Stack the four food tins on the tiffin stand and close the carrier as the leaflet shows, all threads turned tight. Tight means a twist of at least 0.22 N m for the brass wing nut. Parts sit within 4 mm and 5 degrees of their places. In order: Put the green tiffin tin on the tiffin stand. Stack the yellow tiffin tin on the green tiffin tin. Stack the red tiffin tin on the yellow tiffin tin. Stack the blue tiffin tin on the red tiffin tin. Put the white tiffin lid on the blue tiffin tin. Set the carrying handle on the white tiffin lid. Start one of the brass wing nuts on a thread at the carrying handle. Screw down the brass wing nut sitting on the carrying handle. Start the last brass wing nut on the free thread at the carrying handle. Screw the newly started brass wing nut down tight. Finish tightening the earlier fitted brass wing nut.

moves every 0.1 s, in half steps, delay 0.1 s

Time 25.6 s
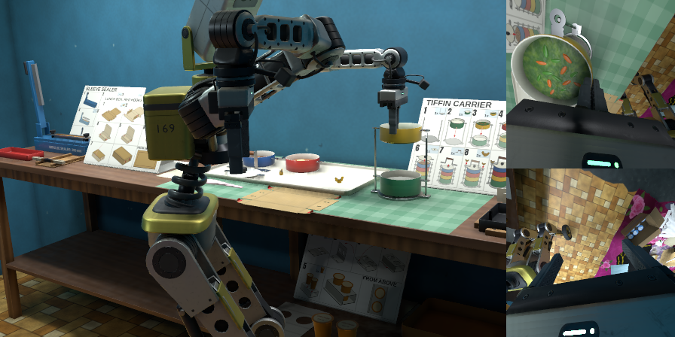C514 R492565510500600500492500400110e532520569 L599595714499600499448499415004e538543752

L500508500502498499500
L500514500
L500516500
L500512500
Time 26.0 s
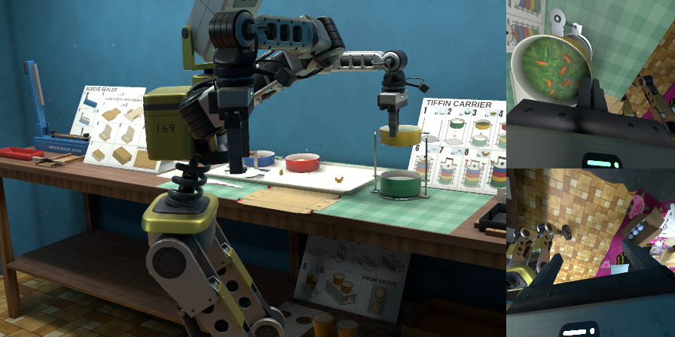C514 R492565510500600500492500400110e532520569 L599598714500600500448500414004e538543752

L500506502
hold
L500498500
hold
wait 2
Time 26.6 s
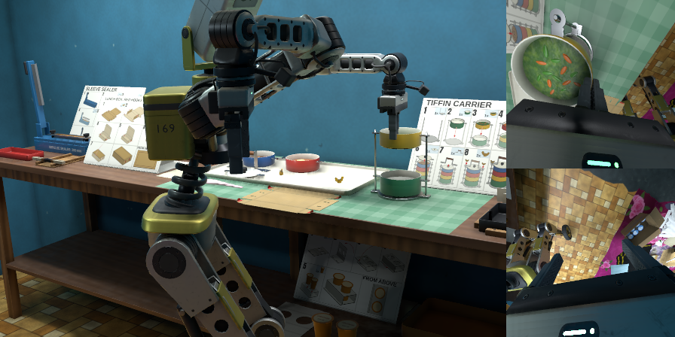C514 R492565510500600500492500400110e532520569 L599599714500600500448500414004e538544752

L500520500e500500500
L500544500
L500564500
L501572502
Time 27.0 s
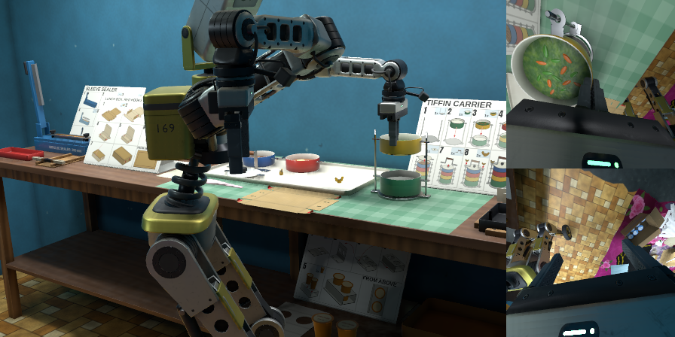C514 R492565510500600500492500400110e532520569 L599608714500600500448500414004e538547752

L500572502502500499500
L500566500
L500548500
L500530500
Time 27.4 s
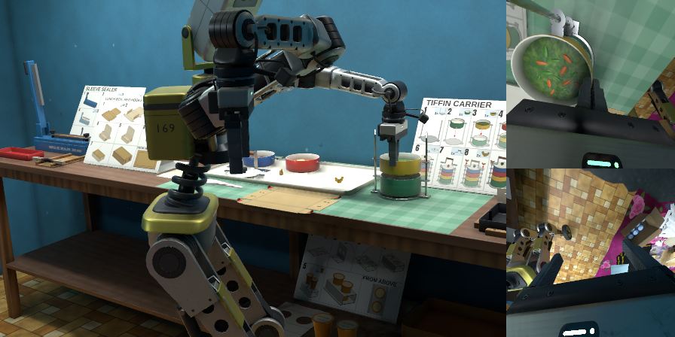C514 R492565510500600500492500400110e532520569 L599621714500600501448501415004e539551752

L500512500
hold
hold
L500502500500500502517
hold
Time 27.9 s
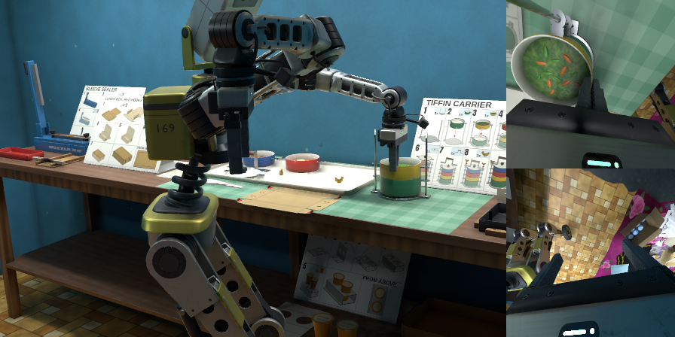C514 R492565510500600500492500400110e532520569 L599623714500600501448501415004e539553751

hold
hold
L500498500
L500480502
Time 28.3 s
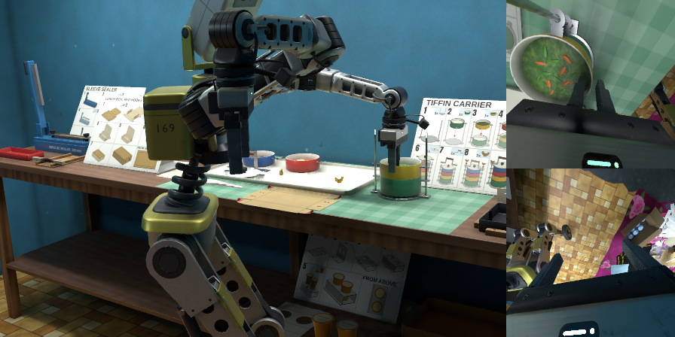C514 R492565510500600500492500400110e532520569 L599624714500600500448500415021e539553751

L497456503
L489428512
L482408524499502498500
L471398540e460460537
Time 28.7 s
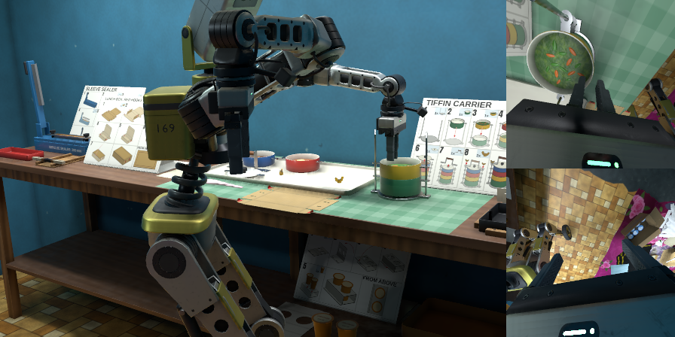C514 R492565510500600500492500400110e532520569 L598612716500600500448500415021e538550753

L462400552e453462540
L451418564501502502500
L441440578
L434472589500502502500
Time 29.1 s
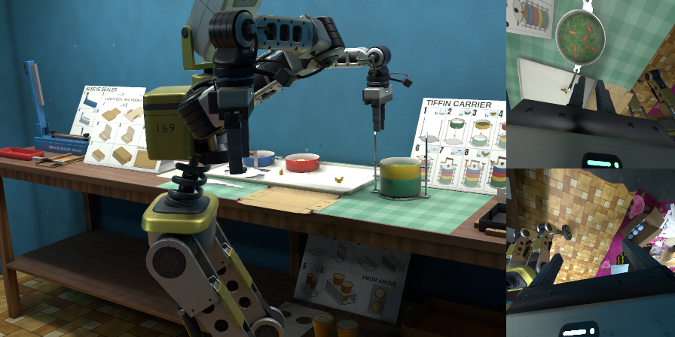C514 R492565510500600500492500400110e532520569 L589593728501600501447501415021e528543762

L429500594
L429524595500504502500
L431534594
L432542592
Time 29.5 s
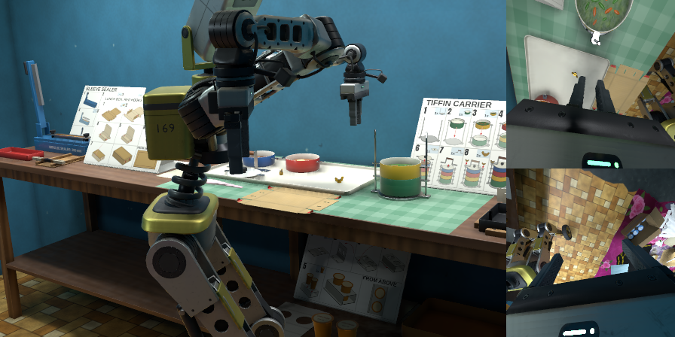C514 R492565510500600500492500400110e532520569 L574594749500600500445500417021e510547773

L432546590500502500500
L432550588500504500500
L434550589
L434548589502502500500
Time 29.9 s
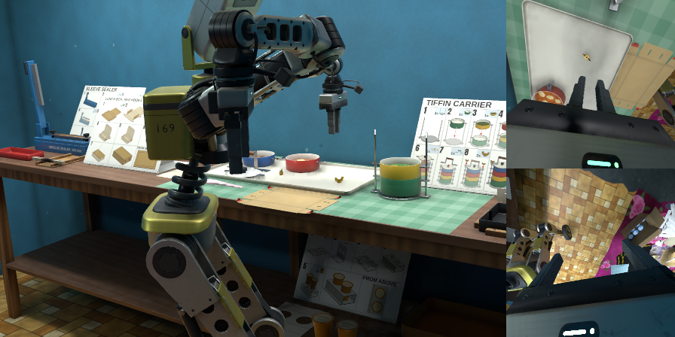C514 R492565510500600500492500400110e532520569 L558605771501600500443500418021e487556780

L432548588502502500500e430530499
L432550588500502500500e437528497
L434548589500502500500e444522494
L435548587e452516492
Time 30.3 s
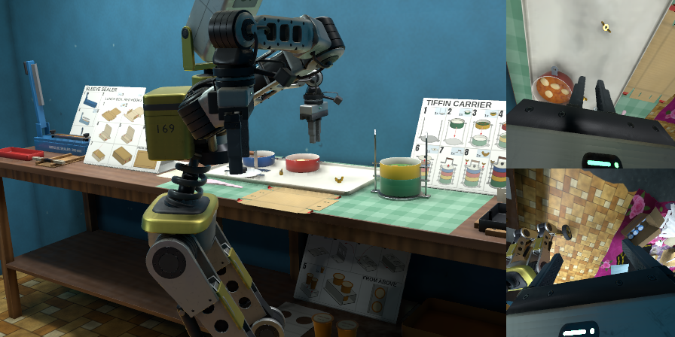C514 R492565510500600500492500400110e532520569 L546614788500600500442500418021e476561780

L440544582500502500500
L449538570500502500500
L457530555502502500500
L472520538
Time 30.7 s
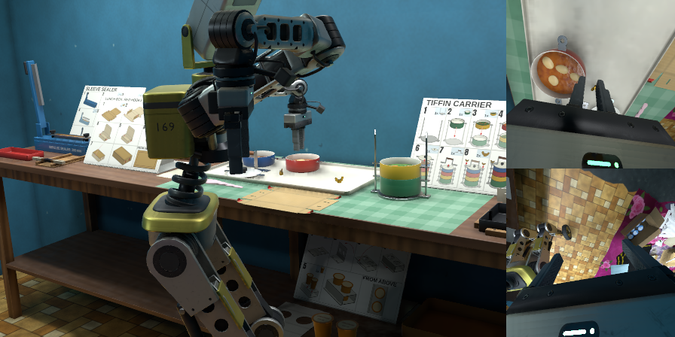C514 R492565510500600500492500400110e532519569 L534623804500600500441500419021e467563778

L482514524
L491508512
hold
hold
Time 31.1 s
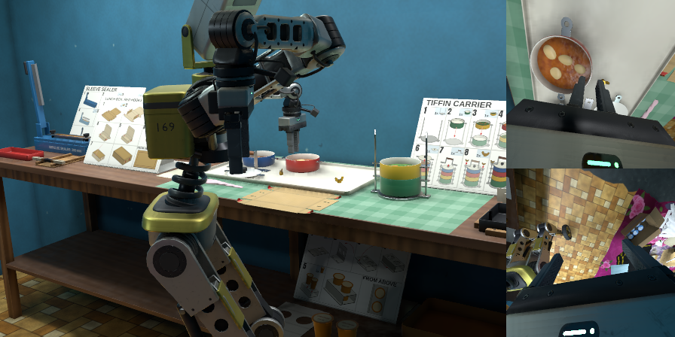C514 R492565510500600500492500400110e532519569 L530626809500600500441500420021e465564778

hold
hold
L500512500
L500526500
L498536500e502506500
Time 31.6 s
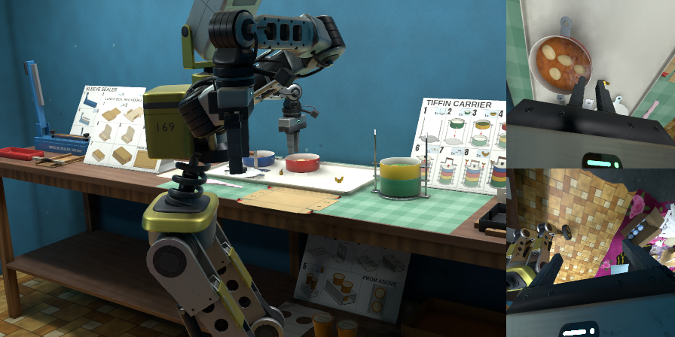C514 R492565510500600500492500400110e532519569 L530628809500600500441500419021e466564778

L498538500e504508501
L500534500
L500528500
L498518500
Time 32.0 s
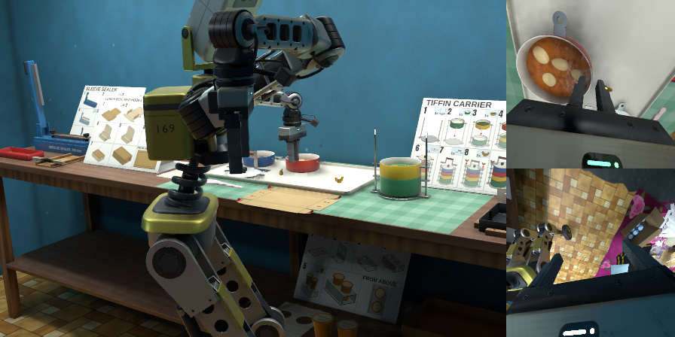C514 R492565510500600500492500400110e532520569 L530635809500600500441500419021e467564778

hold
hold
L502498500500502500479
hold
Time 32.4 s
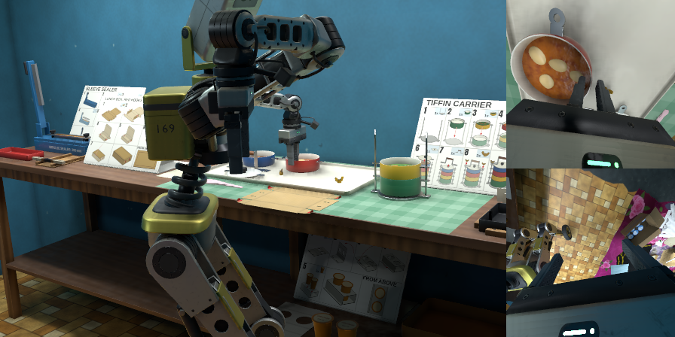C514 R492565510500600500492500400110e532520569 L530637809500600500441500420021e467564778

L500500500
hold
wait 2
L503478497498500500500
L507454489
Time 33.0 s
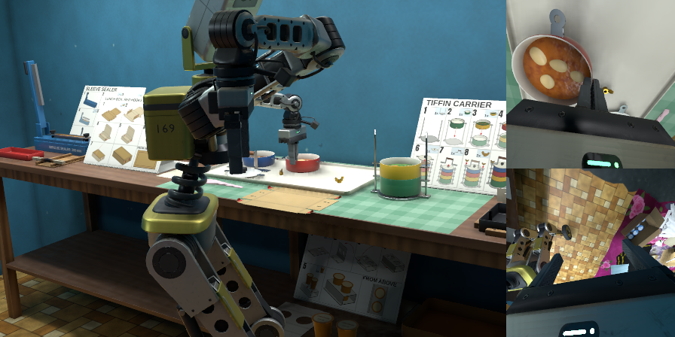C514 R492565510500600500492500400110e532520569 L530636809500600500440500420003e467564778

L527436468500498500500
L543428443e512496503
L557428428e522500503
L561432421500498498500
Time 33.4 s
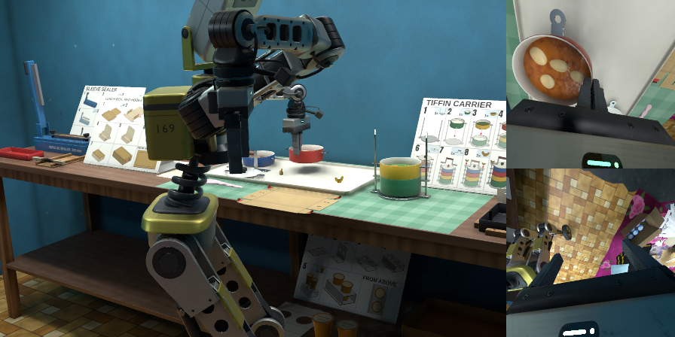C514 R492565510500600500492500400110e532520569 L535625802499600499441499419004e468563778

L562436419
L562436417500498500500
L564436417
L562436417500498500500
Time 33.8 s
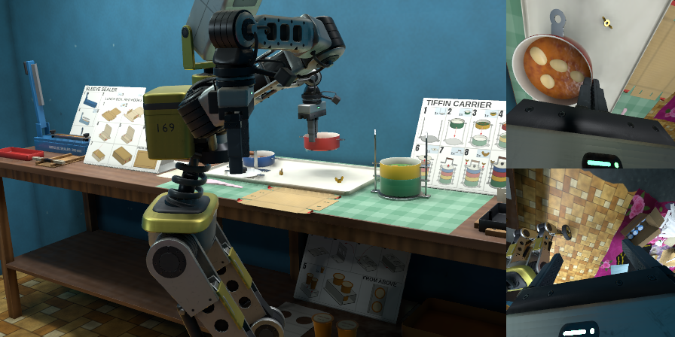C514 R492565510500600500492500400110e532520569 L550609782499600499442499418004e480559780

L562436419
L562436419500498498500
L562436419500498498500
L562436419
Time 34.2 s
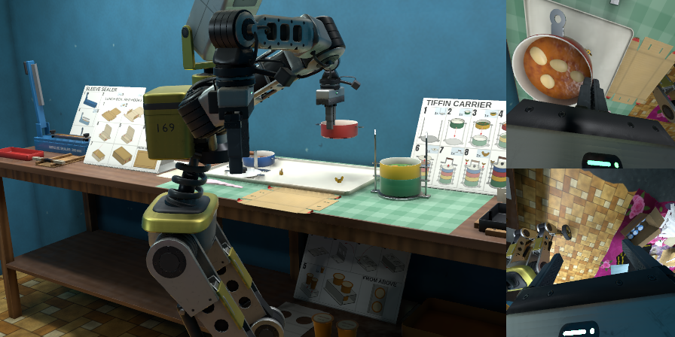C514 R492565510500600500492500400110e532520569 L561598766499600499444499417004e491554779

L564442417500498500500
L567450414
L568462410502498499500e583458459
L571474406e583458451
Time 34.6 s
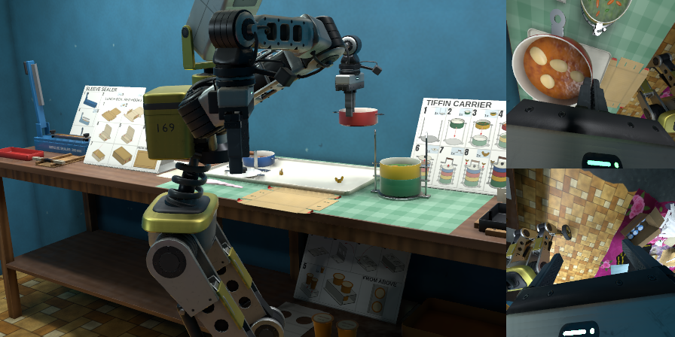C514 R492565510500600500492500400110e532520569 L575585748499600499445498417004e509547774

L571484406500498498500
L571496405500496498500
L571506406
L565514413500498498500
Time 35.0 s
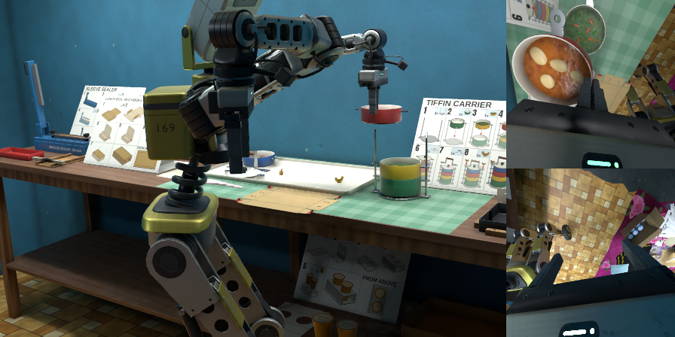C514 R492565510500600500492500400110e532520569 L590582728499600499446498416004e527540761

L541536442
L519556474
L505554495
L500536500
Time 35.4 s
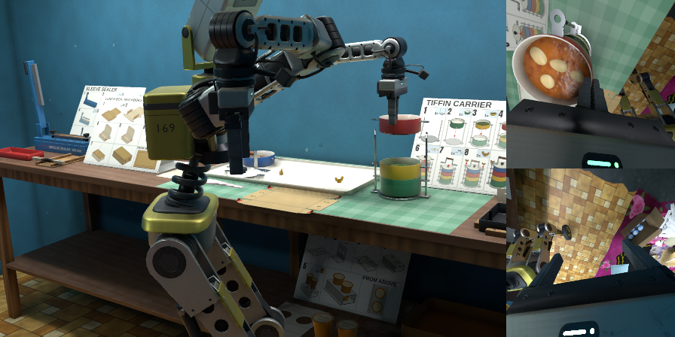C514 R492565510500600500492500400110e532520569 L599590714499600499447498415004e537541751

L500516500
hold
hold
hold
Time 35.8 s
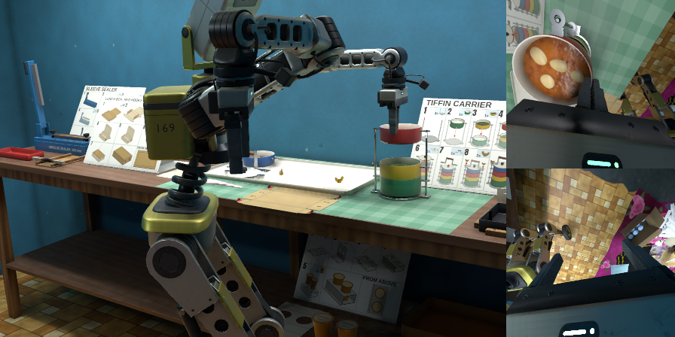C514 R492565510500600500492500400110e532520569 L599595714499600499447498415004e538543752

hold
hold
L500498500502500499500
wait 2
L500498502502500499500
L499500504504500499500
L499506504
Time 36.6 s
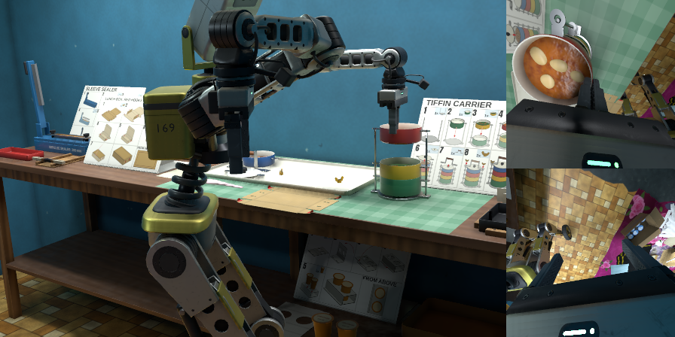C514 R492565510500600500492500400110e532520569 L599595714500600499447500415004e538543752

L500512502
L500516500
L500514500
L500508500
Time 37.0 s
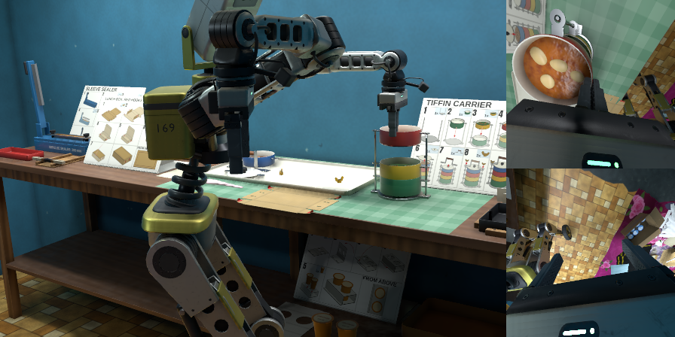C514 R492565510500600500492500400110e532520569 L599597715500600501447500415004e538544752

hold
hold
hold
L500516500
L500538500
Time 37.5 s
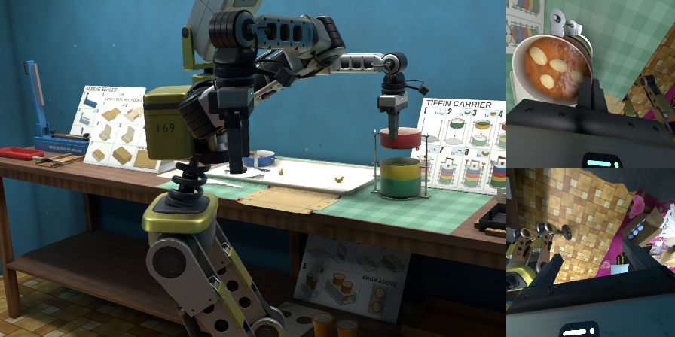C514 R492565510500600500492500400110e532520569 L599599715500600501447500415004e538544752

L500552500e502516500
L500552500502498499500e502510499
L500540498
L500526500
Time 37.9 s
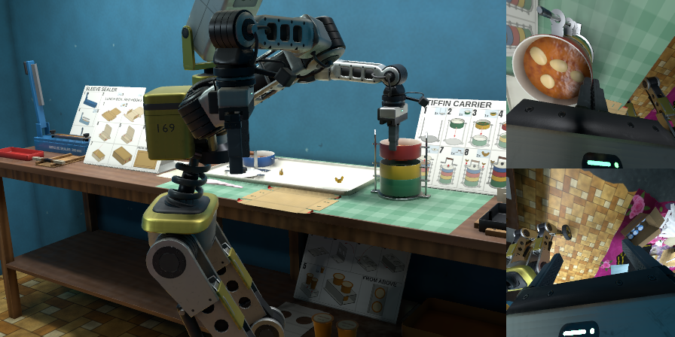C514 R492565510500600500492500400110e532520569 L599609715500600501448501415004e538547752

L500512500
hold
hold
L500502500500500500516
hold
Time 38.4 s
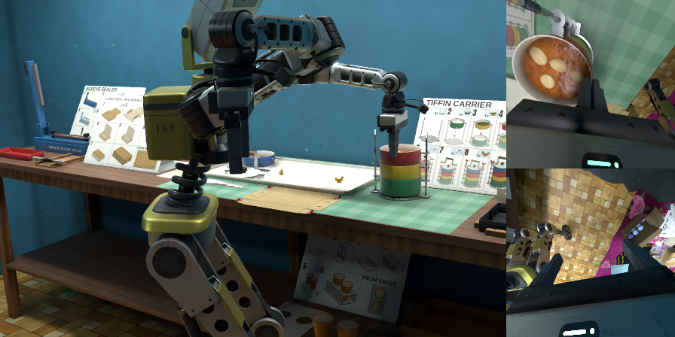C514 R492565510500600500492500400110e532520569 L599612714500600501448501415004e538549752

hold
hold
L500488502
L500466502498500500500
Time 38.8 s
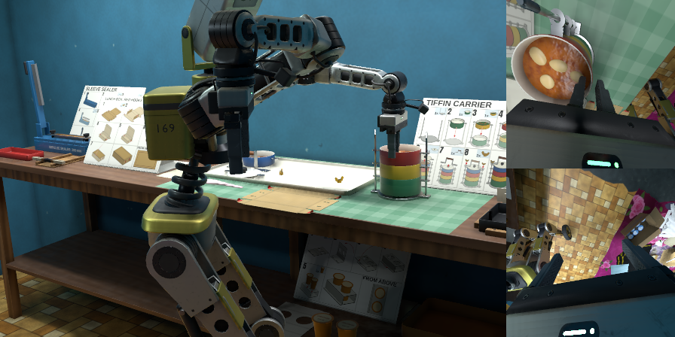C514 R492565510500600500492500400110e532520569 L599613715500600501448501415020e538548752

L488440514
L469420533
L449416555
L434428574500502502500
